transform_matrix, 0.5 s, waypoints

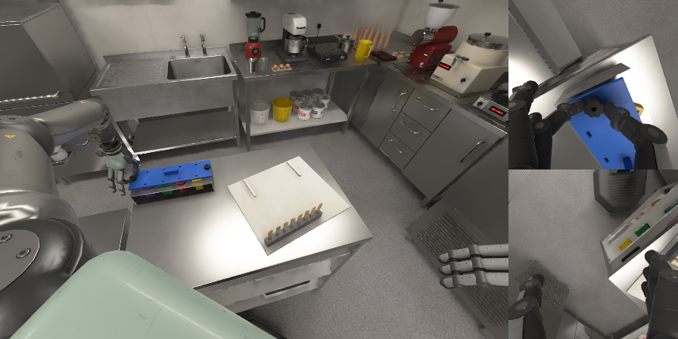R 377 -303 367, 0 0 -100, 0 100 0, 126, tips 0 -75 145, 23 74 147, 0 74 147, -23 74 147. L 404 736 109, -1 0 -100, 99 11 -1, 21, tips 0 21 144, 23 -78 145, 0 -18 146, -23 -78 145. Base. Head 25 47. Camera 126 37 755, 61 29 -74, 43 -90 0
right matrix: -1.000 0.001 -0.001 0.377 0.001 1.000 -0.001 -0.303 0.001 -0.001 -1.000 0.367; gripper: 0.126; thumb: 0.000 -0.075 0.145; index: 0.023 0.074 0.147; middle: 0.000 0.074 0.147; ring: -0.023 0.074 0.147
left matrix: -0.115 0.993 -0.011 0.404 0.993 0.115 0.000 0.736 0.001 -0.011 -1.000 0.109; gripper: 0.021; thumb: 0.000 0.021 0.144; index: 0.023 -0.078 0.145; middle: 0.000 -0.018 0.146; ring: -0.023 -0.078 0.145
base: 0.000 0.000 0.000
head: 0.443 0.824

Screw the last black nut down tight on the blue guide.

right matrix: -1.000 0.001 -0.001 0.378 0.001 1.000 0.001 -0.304 0.001 0.001 -1.000 0.367
left matrix: 0.732 0.681 -0.011 0.405 0.681 -0.732 -0.001 0.736 -0.009 -0.007 -1.000 0.108; gripper: 0.007; thumb: 0.000 0.007 0.139; index: 0.023 -0.077 0.145; middle: 0.000 0.003 0.137
head: 0.441 0.824
